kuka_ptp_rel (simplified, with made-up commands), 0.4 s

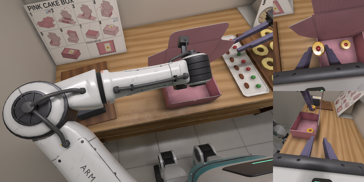R joints 91 56 -94 73 -34 73 -82, 536 -202 162, 1 82 -57, 100 -1 0, 35. L joints 111 35 -105 123 77 -78 89, 462 114 133, 43 0 -90, 0 -100 0, 50. Torso joints 322. Base. Camera 209 248 627, 41 0 -91, -17 -98 -8

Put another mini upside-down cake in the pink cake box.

L: PTP_REL {A1 -6.58, A2 -12.07, A3 -2.58, A4 -7.18, A5 -6.40, A6 2.10, A7 7.04}
L: GRIP(49.1)
